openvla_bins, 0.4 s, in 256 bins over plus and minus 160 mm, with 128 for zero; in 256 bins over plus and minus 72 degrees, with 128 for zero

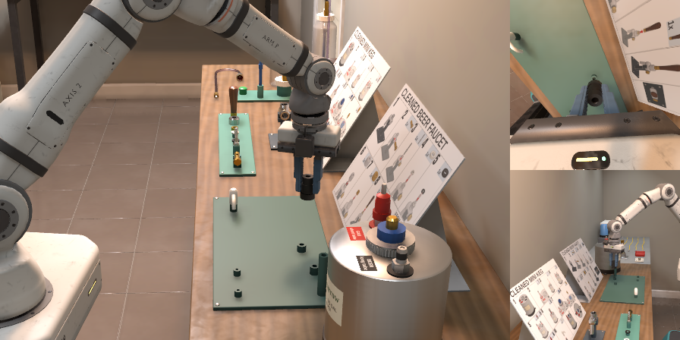R 102 30 1454, 0 91 41, 96 11 -27, 23. Camera 1556, 1 -91 -40

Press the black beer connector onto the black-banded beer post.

145 104 49 128 128 128 1
